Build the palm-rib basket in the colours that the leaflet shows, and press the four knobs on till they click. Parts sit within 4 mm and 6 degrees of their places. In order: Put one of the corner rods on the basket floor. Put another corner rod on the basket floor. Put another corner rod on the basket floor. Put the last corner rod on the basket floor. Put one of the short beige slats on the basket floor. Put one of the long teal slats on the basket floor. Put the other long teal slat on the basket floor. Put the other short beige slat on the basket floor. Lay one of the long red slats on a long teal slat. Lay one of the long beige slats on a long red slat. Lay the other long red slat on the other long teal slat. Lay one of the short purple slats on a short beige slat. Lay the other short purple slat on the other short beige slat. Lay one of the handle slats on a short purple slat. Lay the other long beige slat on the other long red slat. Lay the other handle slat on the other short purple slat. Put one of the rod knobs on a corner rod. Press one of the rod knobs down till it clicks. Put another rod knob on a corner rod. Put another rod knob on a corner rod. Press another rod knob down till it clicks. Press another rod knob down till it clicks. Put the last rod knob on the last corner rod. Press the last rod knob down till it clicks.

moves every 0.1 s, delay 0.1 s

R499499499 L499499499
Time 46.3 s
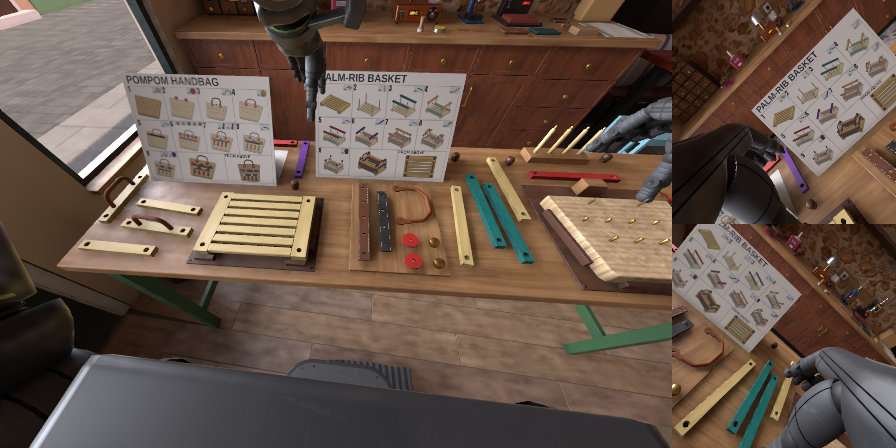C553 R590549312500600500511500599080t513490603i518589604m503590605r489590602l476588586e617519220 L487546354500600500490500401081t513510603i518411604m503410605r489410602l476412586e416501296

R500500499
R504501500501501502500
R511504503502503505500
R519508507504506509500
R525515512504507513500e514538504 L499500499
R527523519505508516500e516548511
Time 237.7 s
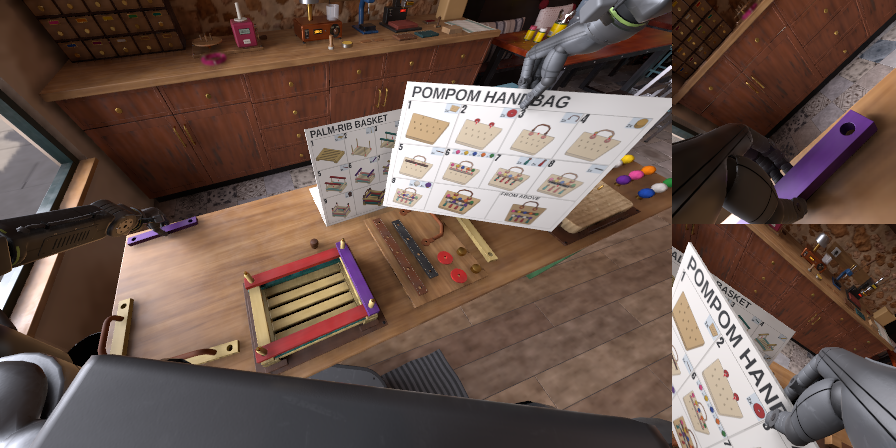C553 R581549358501599490487510599000t514531604i516542605m504538603r490540601l478539591e608519270 L359645358500600500536500407022t513479604i518444605m503445605r489445602l477448592e374559275

L525451486500519500500
L542449477500530500500
L554451470500538500500
Rt500525488 L561457467500544500500
L562461466500546499500
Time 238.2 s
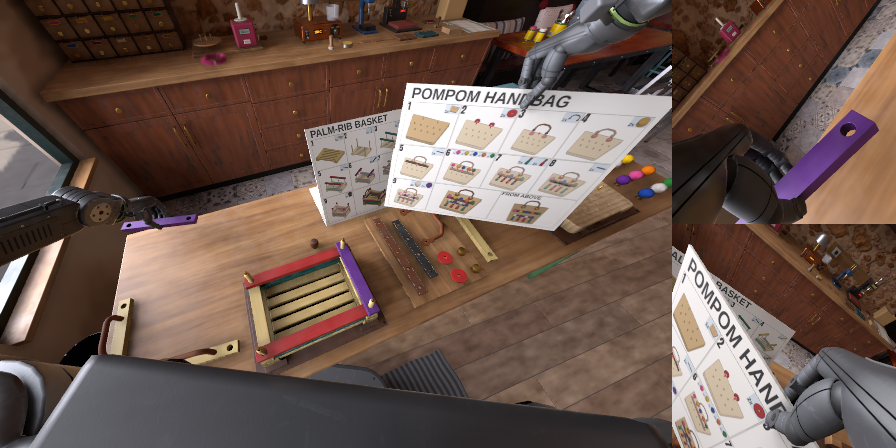C553 R581549358501599490487510599000t514531604i516542605m504538603r490540601l478539591e608519270 L372628351499600500503500400022t513479604i518444605m503445605r489445602l477448592e369554262

L561464468500546499500
L559466468499546498500e499502481
L558467469499546499500e500503488
Rt499525488m501490493 L558467469499547499500
L558467469500547499500
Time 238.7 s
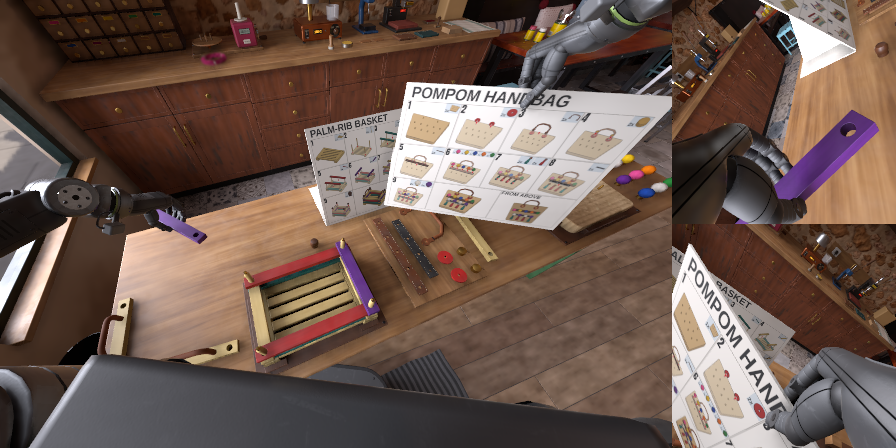C553 R581548358501599490487510599000t514531604i516542605m504538603r490540601l478539591e608519270 L398613338498600500438499422022t513479604i518444605m503445605r489445602l477448592e367554249

L559467468499546498500
L561465467499546498500
L563464466499546499500
L564464465499543499500
L562468466499539499500i499506499m500503500r501503499
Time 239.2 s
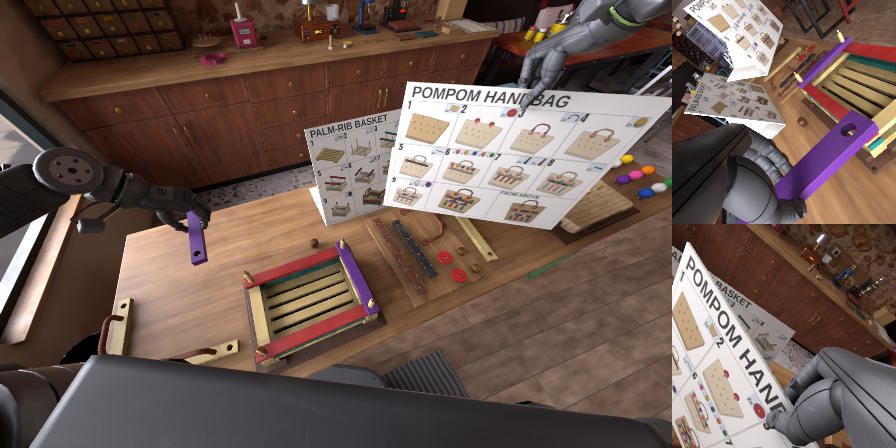C553 R581548358501599490487510599000t514531604i516542605m504538603r490540601l478539591e608519270 L423599325499600501403500474022t513479604i518444605m503445605r489445602l477448592e368553254

Rt498525488 L551481471499530499500
L538495478499522499500
L522503487
L510503493499506499500
hold
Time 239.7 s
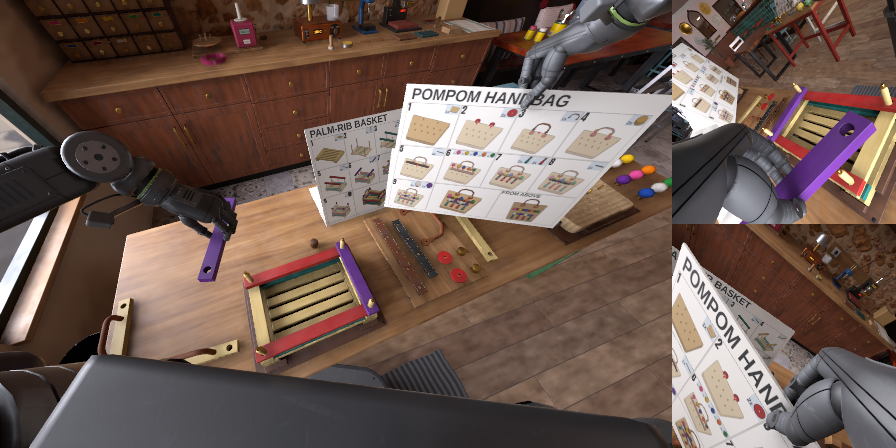C553 R581548358501599490487510599000t513531604i516542605m504538603r490540601l478539591e608519270 L437595317500600500400500503022t512479604i517444605m503445606r490446602l477448592e369551261

hold
hold
hold
R500497499 L501498499
R500493499e499495502 L500494499e500494502
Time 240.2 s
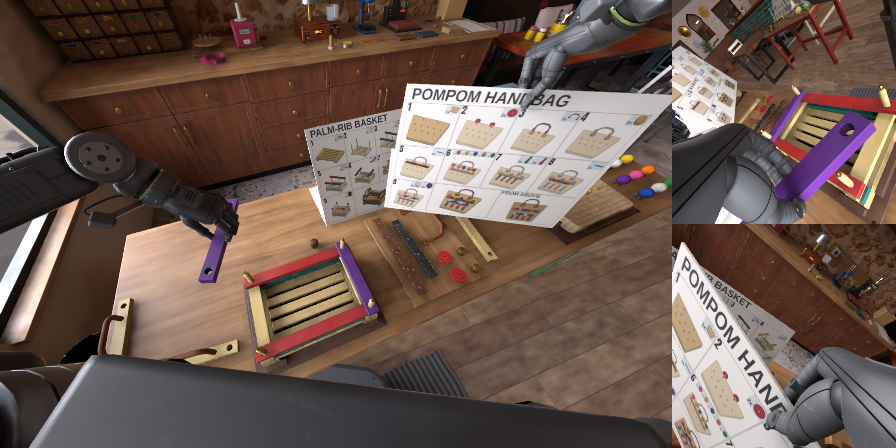C553 R581548358501599490487510599000t513531604i516542605m504538603r490540601l478539591e608519270 L437595316500600500400500504022t512479604i517444605m503445606r490446602l477448592e369551262

R500487498t497525488e499488501 L500488499e500487502
R500480498e499480501 L500481498e500480501
R500473498e499475501 L500474498e500475501
R500467498e498471502 L500468498e500472502
R500464498e497470502 L500465499e500471502
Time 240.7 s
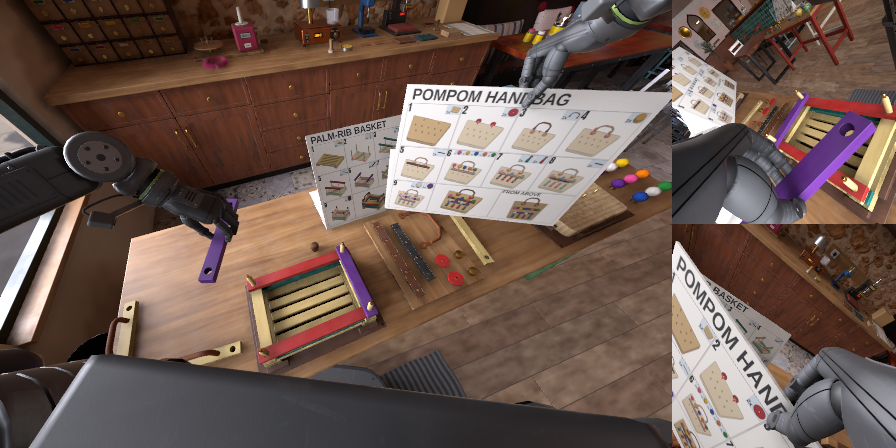C553 R581548358501599490487510599000t512531604i516542605m504538603r490540601l478539591e608519270 L437595316500600500400500504022t512479604i517444605m503445606r490446602l477448592e369551261

R500468499e498472502 L500469499e500472502
R500470499e498473502 L500471499e500473502
R500473499e499474502 L500474499e500473502
R500472498e499473501 L500473499e500473502
R500472498e499473502 L500472498e500473502
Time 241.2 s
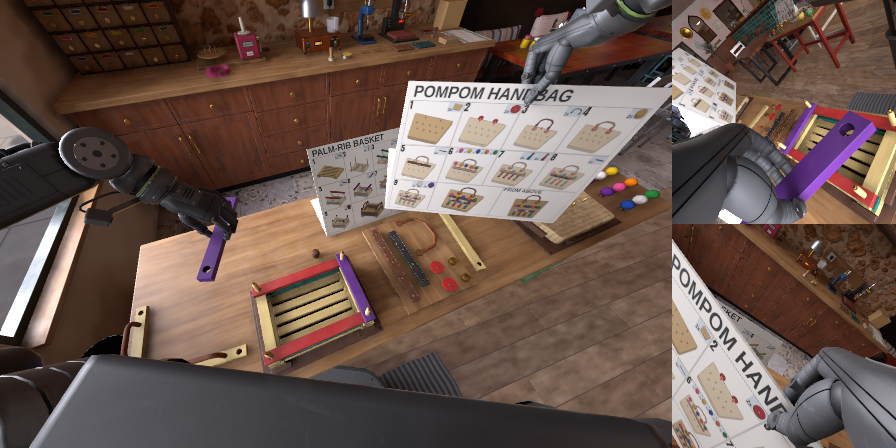C553 R581547358501599490487510599000t512531604i516542605m504539603r490540601l478539591e608519270 L437594316500600500400500504022t512479604i517444605m503445606r490446602l477448592e369551262

R500472498e499473502 L500473498e500473501
R500472498e499473502 L500473498i500507498m501504498r499501499e500473502
R500471498e499473502 L500472499e500473502
R500471499e499473502 L500472499e500473502
R500472499e499473502 L500473499e500472502
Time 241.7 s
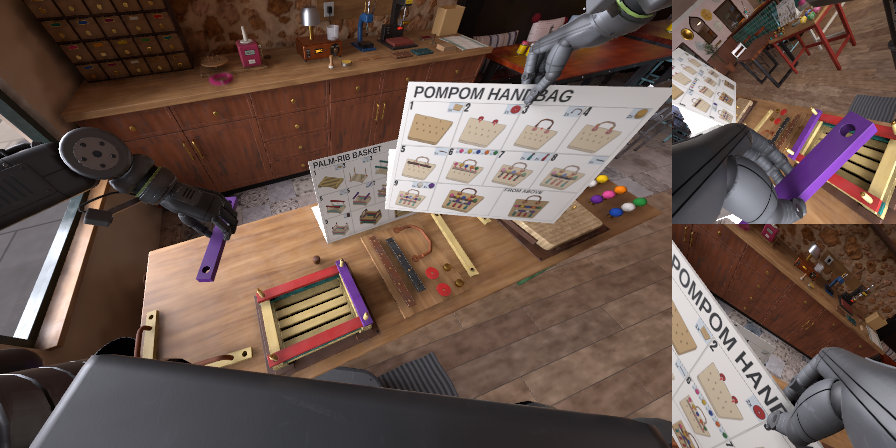C553 R581546358501599490487510599000t512531604i516542605m504539603r490540601l478539591e608519270 L437593316500600500400500504022t512479604i517444605m504445605r489445602l477448592e369551261

R499472499e499472502 L500473498e500472502
R499471498e499472501 L500472498e500471502
R500471498e499471501 L500471498e500471502
R500471498e499472501 L500472499e500471502
R500475498e500473501 L500476499e500472502
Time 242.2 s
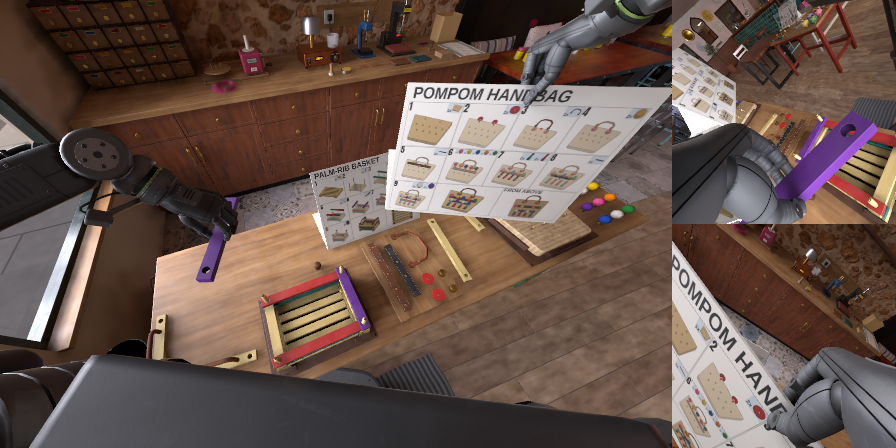C553 R581547358501599490487510599000t512531604i516542605m504539603r490540601l478539591e608519270 L437594316500600500400500504022t512479604i517444605m504445605r489445602l477448592e369551261

R500481498e500478501 L500482499e500477502
R500488498 L500489499e500485502
hold
hold
L500498498
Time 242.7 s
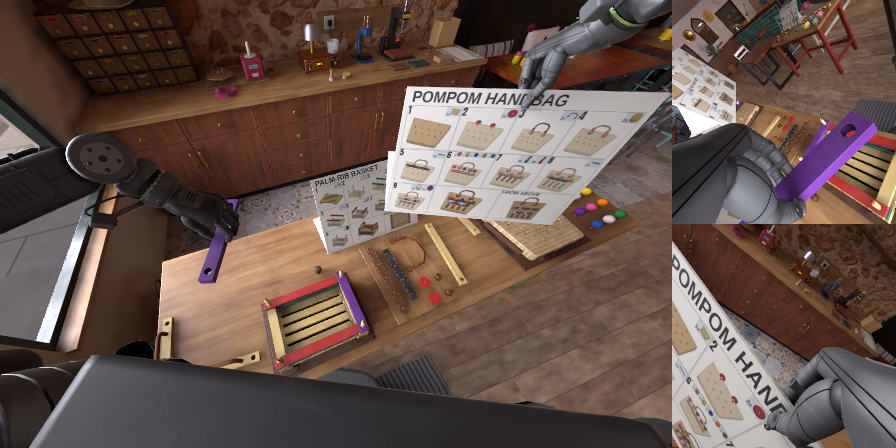C553 R581548358501599490487510599000t512531604i516542605m504539603r490540601l478539591e608519270 L437596316500600500400500504022t512479604i517444605m504445605r489445602l477448592e369551261

hold
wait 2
B500500502
Rt497525488 Lm500503499r501500500 B500500508
B500499518
B500499530
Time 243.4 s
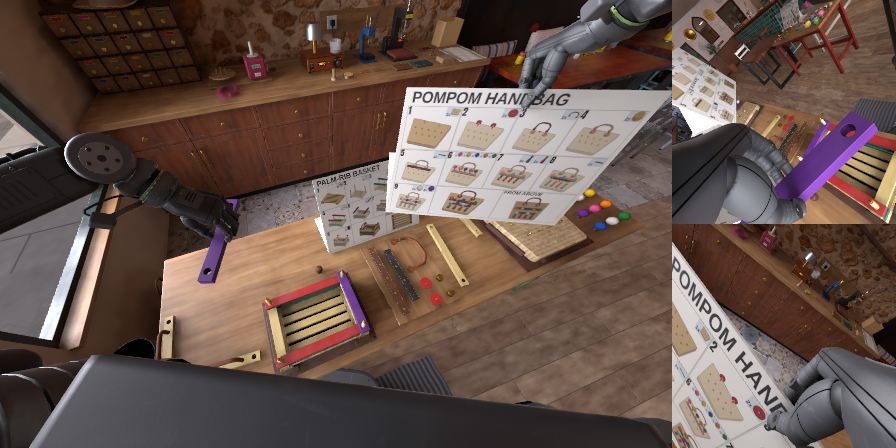C553 R581548358501599490487510599000t512531604i516542605m504539603r490540601l478539591e608519270 L437595316500600500400500504022t512479604i518444605m504445605r490445602l477448592e369551261

B501498541
B501498550
B501498559
B501498566
R499498498 B501497573
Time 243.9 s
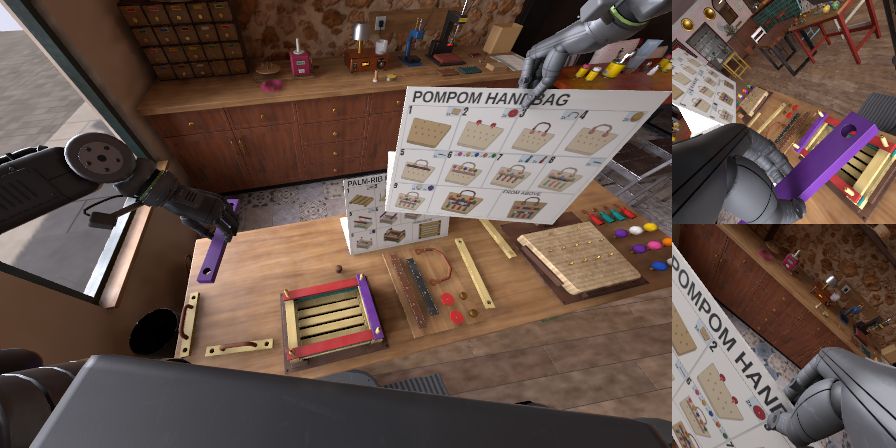C553 R581548358501599490487510599000t512531604i516542605m504539603r490540601l478539591e608519270 L437595316500600500400500504022t512479604i518444605m504445605r490445602l477448592e369551261

B501497577
B501497580
B501497581
B501497582
B501497580
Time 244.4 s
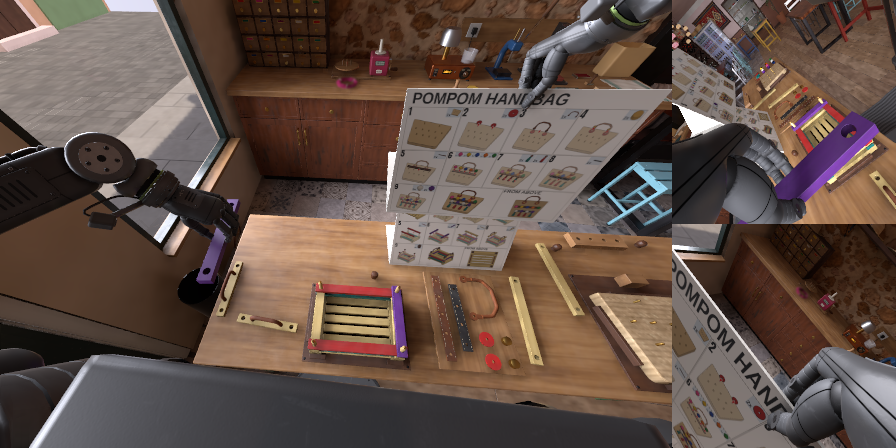C553 R581548358501599490487510599000t512531604i516542605m504539603r490540601l477539591e608519270 L437595316500600500400500504022t512479604i518444605m504445605r490445602l477448592e369551261

B501497576
B501497571
B501498564
Lt502488497 B501498556
B501498548
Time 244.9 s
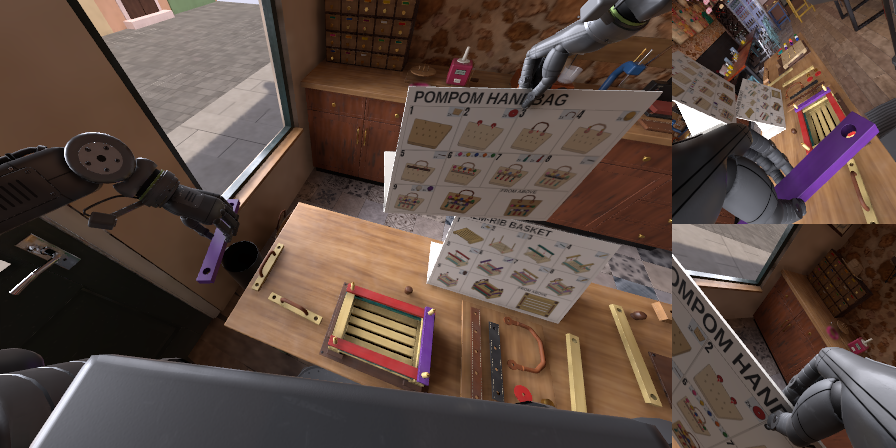C553 R581548358501599490487510599000t511531604i516542605m504539603r490540601l477539591e608519270 L437595316500600500400500504022t512479604i518444605m504445605r490445602l477448592e369551261

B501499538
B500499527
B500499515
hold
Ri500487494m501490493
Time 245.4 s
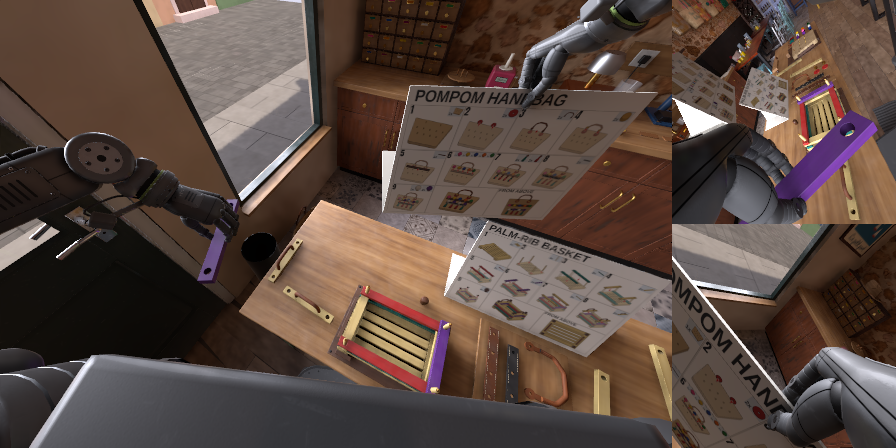C553 R581548358502599490487510599000t510531604i516542605m504539603r490540601l478539591e608519270 L437595316500600500400501504022t513479604i518444605m504445605r490445602l477448592e369551261

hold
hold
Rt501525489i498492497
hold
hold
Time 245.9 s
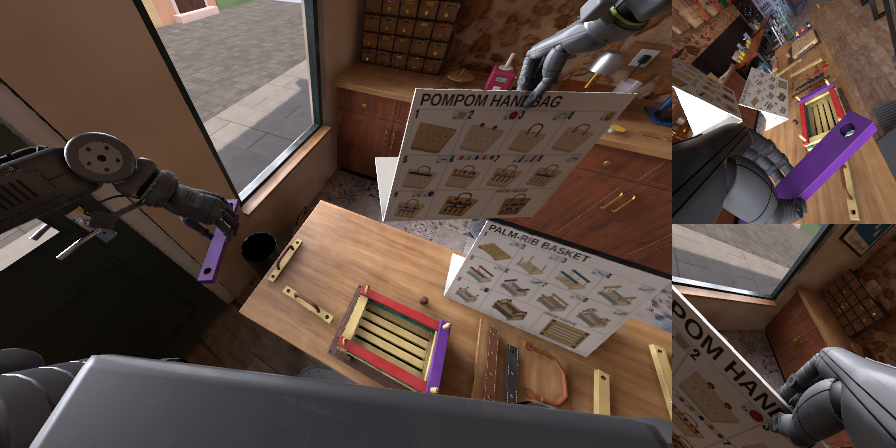C553 R581548358501599490487510599000t509531604i518541605m503540604r490541601l477540592e608519270 L437595316500600500400500504022t513479604i518444605m504445605r490445602l477448592e369551261

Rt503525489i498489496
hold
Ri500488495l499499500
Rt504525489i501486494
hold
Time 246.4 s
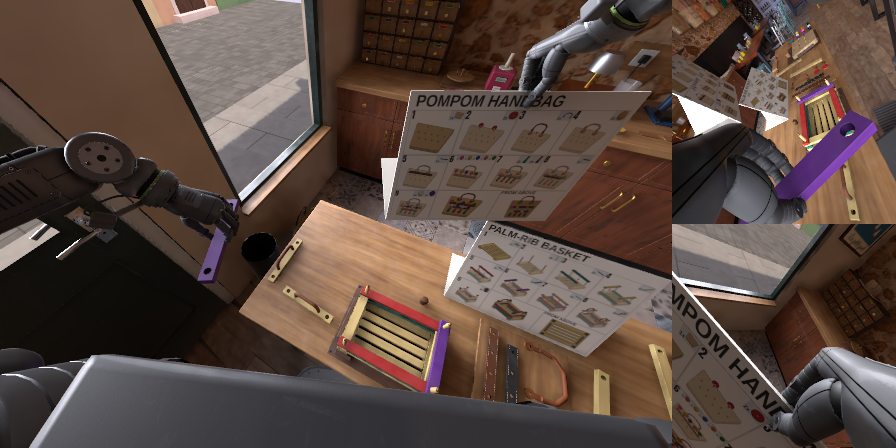C553 R581548358501599490487510599000t509531604i515542605m503540604r490541601l477539592e608519270 L437595316500600500400500504022t513479604i518444605m504445605r490445602l477448592e369551261

hold
R493501495t504525488i499490496l500499500
R484504491500501500500t504526488i498494497
R473508487500503500500
R464510484500504500500
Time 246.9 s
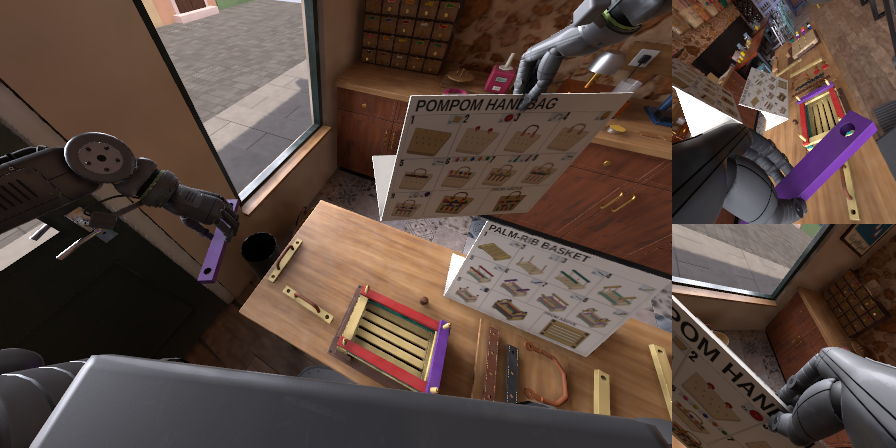C553 R578549357501599490487510599000t510530604i519541605m503540603r490541601l477540592e608519270 L437595316500600500400500504022t513479604i518444605m504445605r490445602l477448592e369551261

R456513482500505500500t505526488i499491496
R449515482500505500500e492491505
R445517484500506501500e486488510
R443518487500506501500t505526488i497493497l499500500e481486515
R443518492500507501500e475486521 Lt500489497
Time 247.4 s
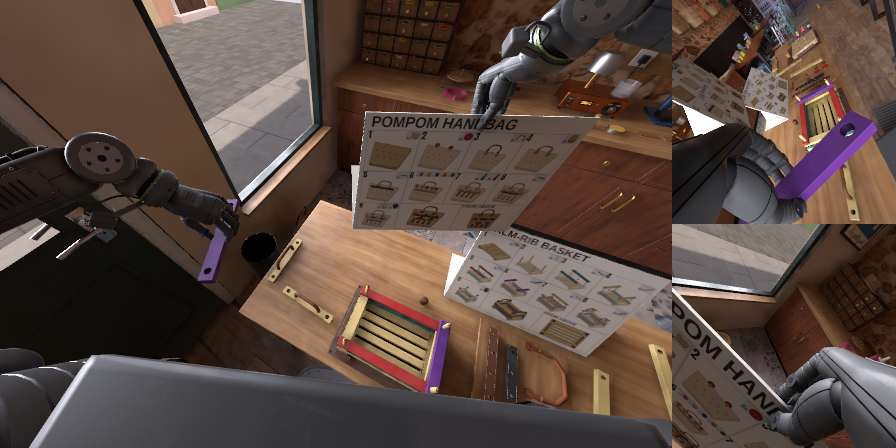C553 R557557350501599490496510599000t511531604i520541605m503540603r490541601l477539592e605515272 L437595316500600500400500504022t513479604i518444605m504445605r490445602l477448592e369551262

R443518497500508500500e469487527
R444518505500508500500i498489495l501499499e462489532
R445520513500508500500t505524489i499487495e457492535
R449524518501508501500i500485494e455497536
R453530520501508501500i502484493
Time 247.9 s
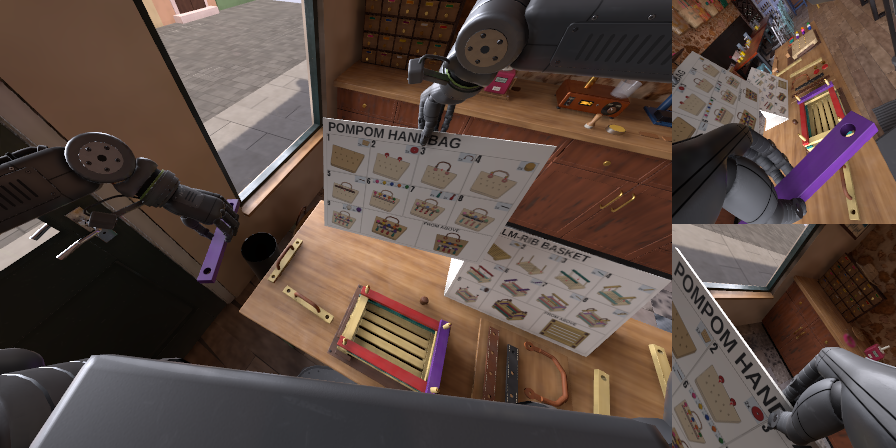C553 R534565353500599489507511599000t512532604i514543606m503540603r490540601l478539591e590511284 L437595316500600500400500504022t512479604i518444605m504445605r490445602l477448592e369551261

R461538518501508500500
R469546515501508500500
R478552511501508500500t501524489i500486494m501491494e471520527
R486556507501508500500e476522523
R492558504501507500500e480524520
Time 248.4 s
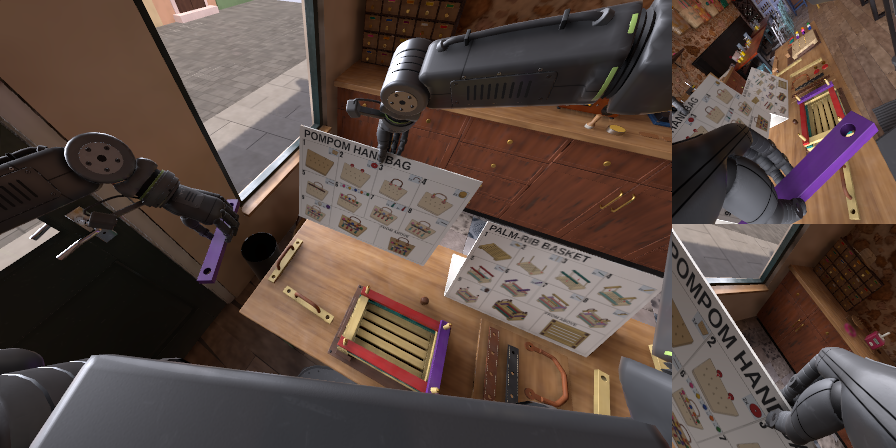C553 R522582360499599490517510598000t513531604i515542605m503540603r490540601l478539591e578515294 L437595316500600500400500504022t512479604i518444605m504445605r490445602l477448592e369551261

R496560502501507500500i502485493m501490493e484528519
R499560500501507500500e487529517
R501559499500506500500e487530516
R502554498500505500500e488529514
R502547498500504500500e493532512
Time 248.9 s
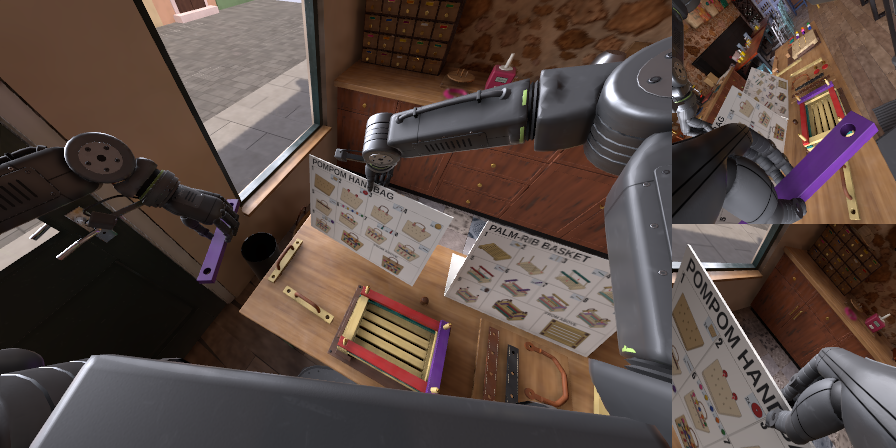C553 R520606361498599490527510596000t514532604i516543606m504539603r490540601l478539591e571526302 L437595316500600500400500504022t512479604i518444605m504445605r490445602l477448592e369551261

R501536498501503501500t500524489i500486494m501491494e499532509
R501526498501502501500e502527506
R502515498
hold
hold
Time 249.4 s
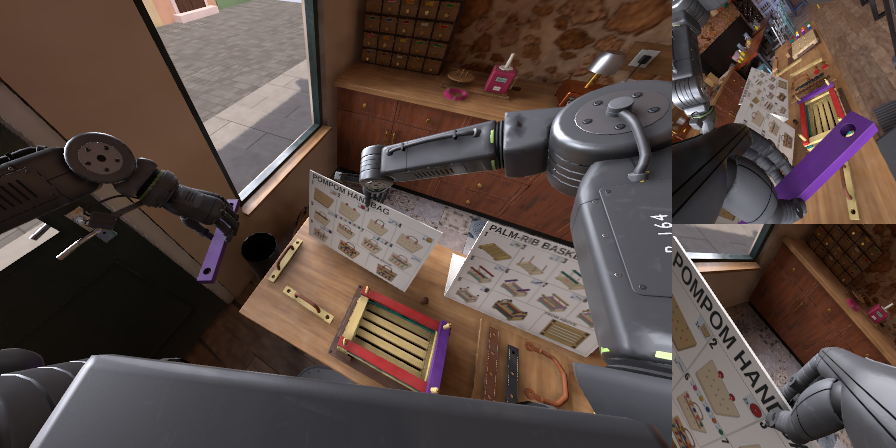C553 R520619361497599490530510595000t514532604i517543606m503539603r490540601l478539591e570537305 L437595316500600500400500504022t512479604i518444605m504445605r490445602l477448592e369551261

hold
hold
hold
Rt499524488i499487494
R502498499
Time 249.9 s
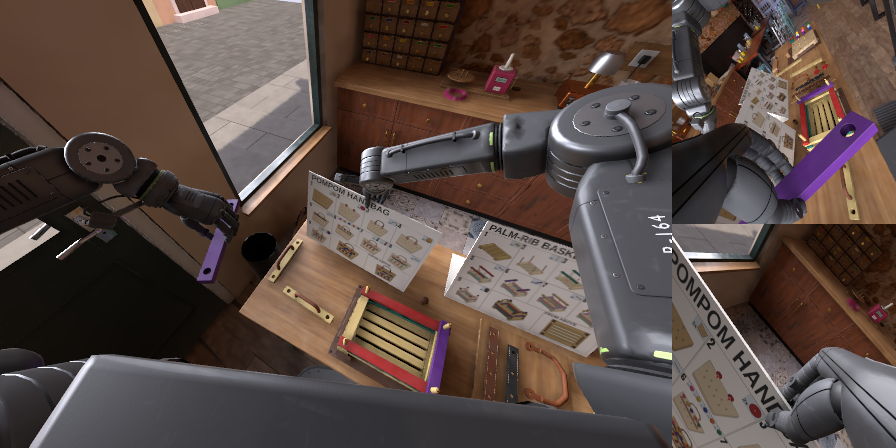C553 R520620361497599490530510595000t513532604i517543606m503539603r490540601l478539591e571537305 L437595316500600500400500504022t512479604i518444605m504445605r490445602l477448592e369551261

hold
R502498499t500523489i501484493
hold
hold
R501498498500498500500
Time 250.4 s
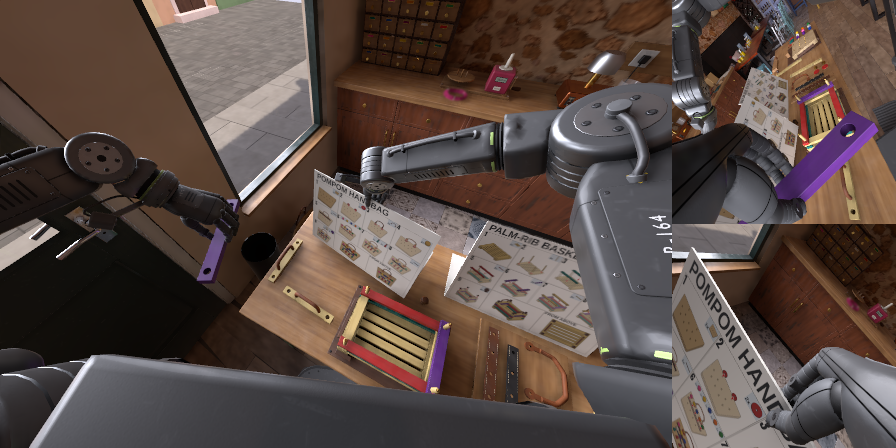C553 R520620361497599490530510595000t514532604i518543606m503539603r490540601l478539591e571537305 L437595316500600500400500504022t512479604i518444605m504445605r490445602l477448592e369551261

R501499497500495500500t498523489i499486494
R500502497500492500500i499488495
R500505496500490500500
R500508496500489500500i500486494
R500510496500490500500i496491497
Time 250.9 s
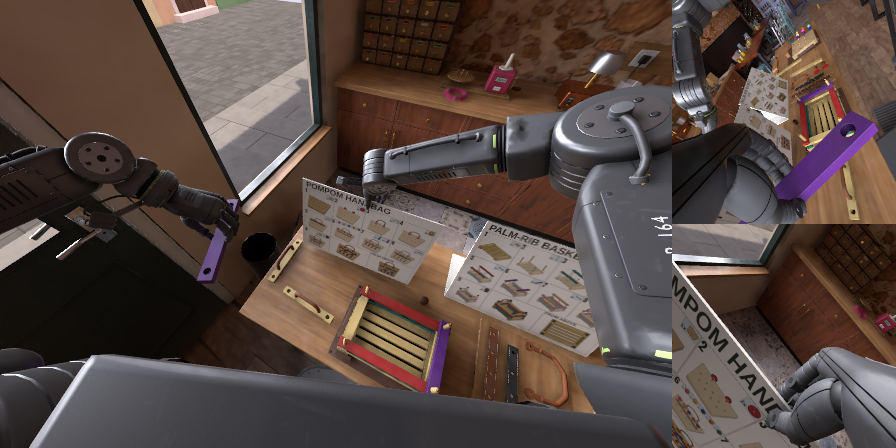C553 R520621360498599490520510597000t512530604i521540605m503540603r490541601l477539591e572538305 L437595316500600500400500504022t512479604i518444605m504445605r490445602l477448592e369551261

R500512497500492500500t500525488i496495498
R500513498i498491496
R501512498
R502511500t501524489i498488495
R505509506e502515501
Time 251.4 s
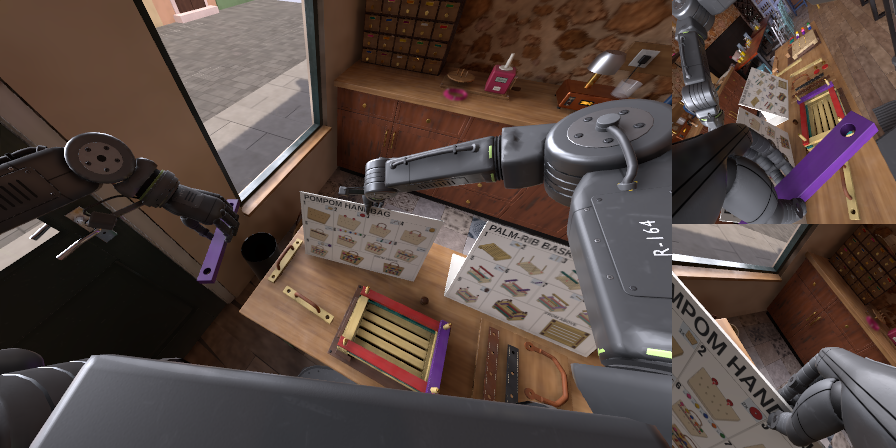C553 R520627360499599490513510599000t512531604i516543606m503540603r490540601l478539591e573542305 L437595316500600500400500504022t512479604i518444605m504445605r490445602l477448592e369551261

R509507514i500485494e503519501
R515508525i502483493e501518501
R519511533e495519503 Lt502489498i500507498m499503499
R521515537t499524489i500485493e492520503
R520516536i499487494e488522504
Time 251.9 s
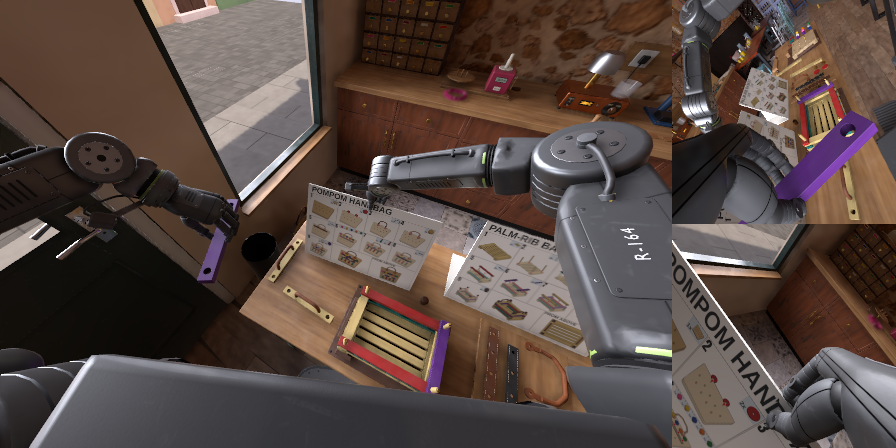C553 R525631370499599489513511598000t513530604i517542605m503539603r490540601l478539591e572549306 L437595316500600500400500504022t513479604i518444605m503445605r490445602l477448592e369551261

R517515529i499488495e489521503
R513511520i498490496e491515502
R508506511i496492497
R505503504
Ri496485494m501491495
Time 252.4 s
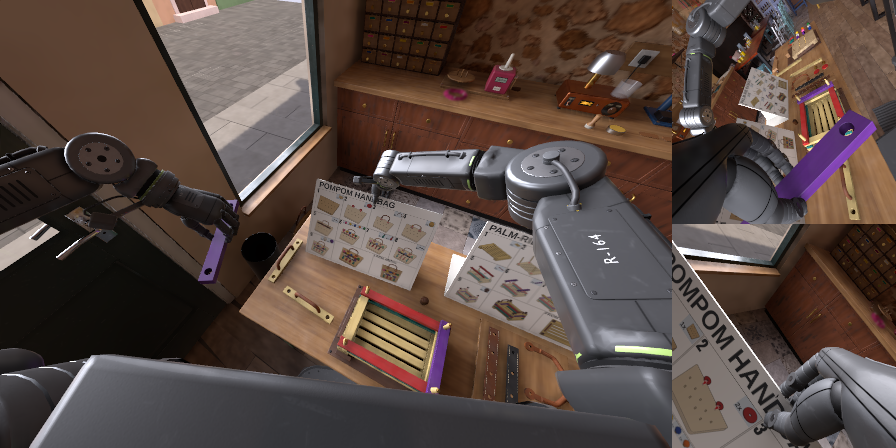C553 R529635379498599488514512598000t515530604i519545606m503539603r490540601l477539591e569554307 L437595316500600500400500504022t513479605i518444605m503445605r490445602l477448592e369551261

hold
Rt496524489i498482492m501490494l501500500 Lt500489497
Ri502480491
R501499499500500500500
R501499499i499489495l499500500
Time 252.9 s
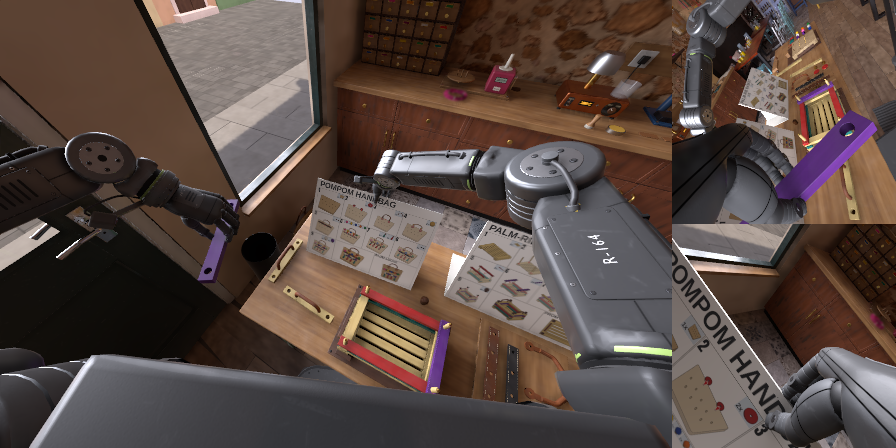C553 R529635379498599488514512598000t514530604i518543606m504539603r490540601l478539591e569554307 L437595316500600500400500504022t513479604i518444605m503445605r490445602l477448592e369551262

hold
Ri498488495
R501498498500500500500
Ri500485494m501489493l501500500
Ri502482492
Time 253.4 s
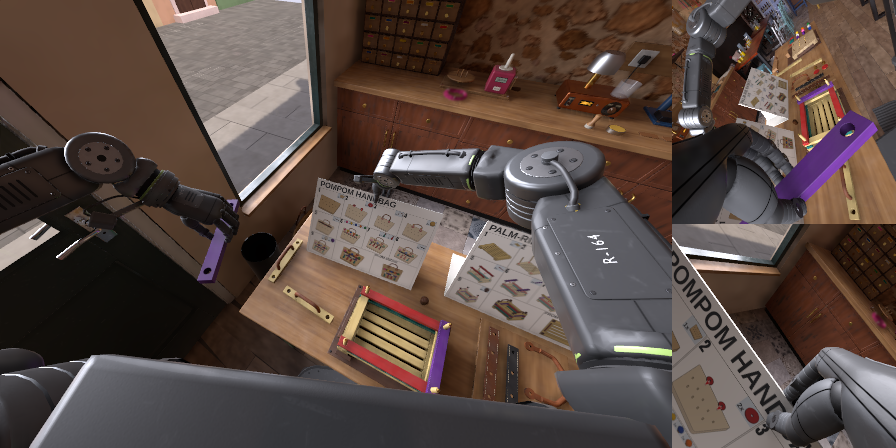C553 R529635379498599487514513598000t513531604i514544606m504539604r490540601l477540591e569554307 L437595316500600500400500504022t513479604i518444605m503445605r490445602l477448592e369551261

R501499499
hold
R501500499t497513496i500492497m501495497 L501501494500501500500
Rt499500500i498500500m500501500 L499503487500503500500
R501501499502499500500t499500500i498502500r500501500l500501500 L498507476500506500500
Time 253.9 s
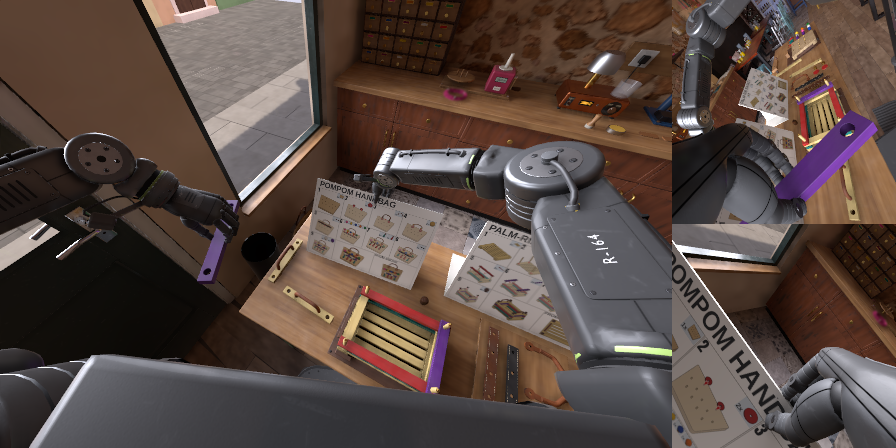C553 R529635379498599487514514598000t514529605i517544606m504539604r490540601l478539591e569554307 L437596315500600500400500505022t513479604i518444605m503445605r490445602l477448592e369551260

R501502499503499499500t499499500i498502500m499502500r500502500l500502500 L496511466500509500500
R501501499504499499500t499499500i499501500m500502500r500503500l500503500 L496512463500510501500
R502498499t499499499i499503500m500503500r500504500l499504500 L497511466500509501500
R502494500t499493499i499512499m500512501r500511501l499512501 L498507475
R503489502t499487499i501519497m500518501r500514501l499516501 L500503486500503500500
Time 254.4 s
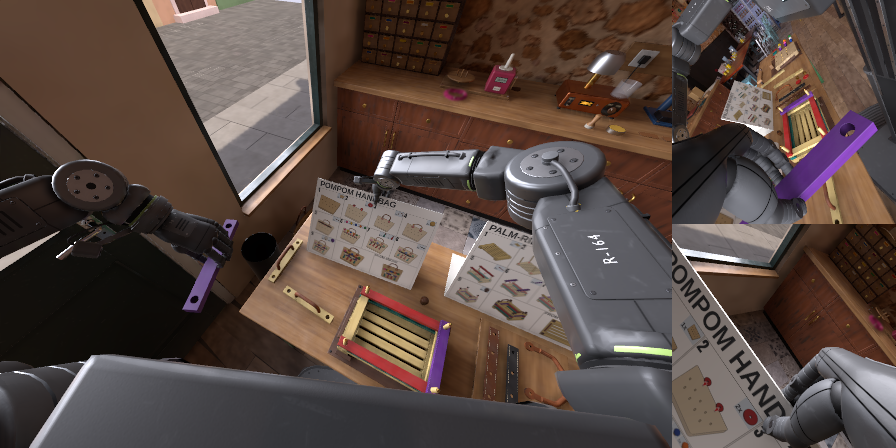C553 R530635379499599490513510599008t513525604i515548607m503544604r490545601l477545591e569554307 L435600303500600500401500516022t513479604i518444605m503445605r490445602l477448592e368554251

R503482503t499482499i502522496m500520501r500517501l499521501
R503476502t500486500i502516499m500515501r499518501l500516500 L501500498500501500500
R507469499500502500500t500494500i502508501m500511500r499512501l500512500
R516463494500505500500r500508500l501508499e516475494
R533464487500510500500i501499501r500503500e527472489
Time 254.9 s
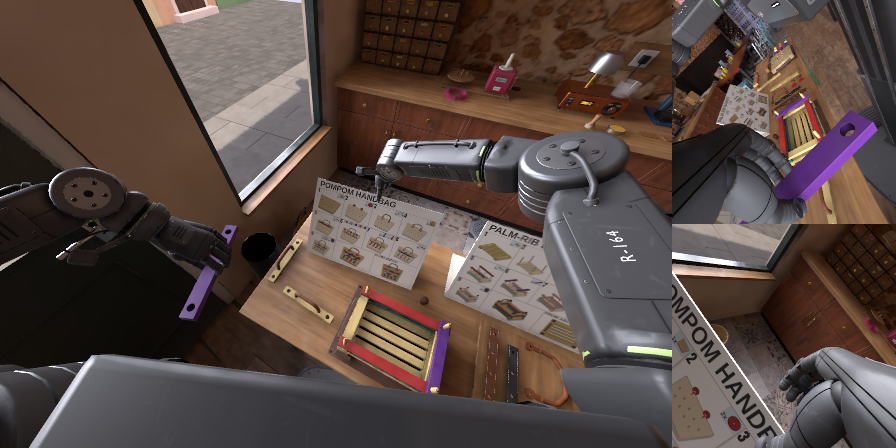C553 R532625380499600490515510598047t512509604i517570605m503567605r489567602l476568592e573548306 L435601301500600500402500518022t513479604i518444605m503445605r490445602l477448592e368554250

R553472479501516499500e538473483
R570483473501521499500e546479477
R579491469501525499500e552493472
R582496468501527499500e551499469
R583498468501529498500
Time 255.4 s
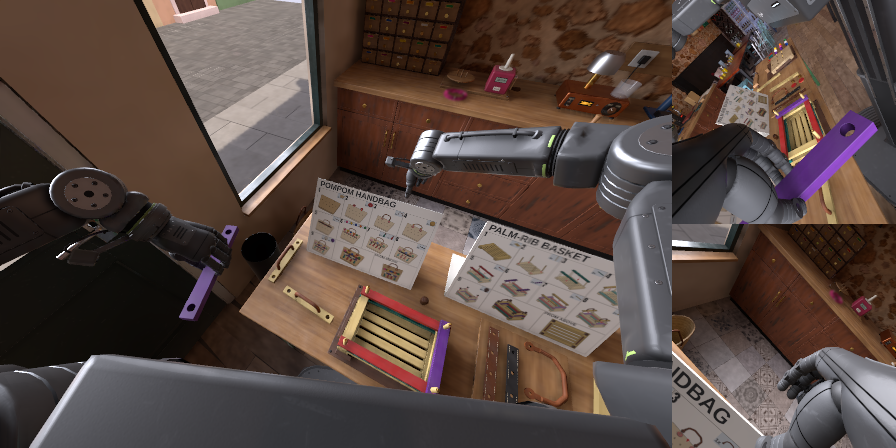C553 R557618371498600493542508591046t512509604i518569606m503568605r490569602l477571592e591541297 L435601302500600500402500518022t513479604i518444605m503445605r490445602l477448592e367554250

R583498468501530498500
R583498467500532497500
R583499467500533497500e531500470
R583499467501533497500e528501470
R583499468501533497500e525500470
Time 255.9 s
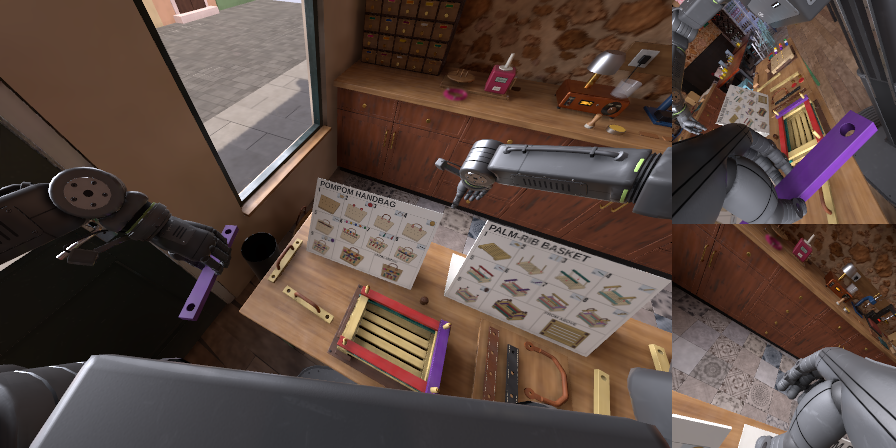C553 R590617358498600496576505564046t512509604i518569606m503568605r490569602l477571592e606541283 L435601302500600500402500518022t513479604i518444605m503445605r490445602l477448592e367554250

R583499467501533497500e523504471
R583498467501533498500e520504473
R583498467501532498500
R583499467501531497500
R582499468501529497500 Lt499489498m501503499r499501500
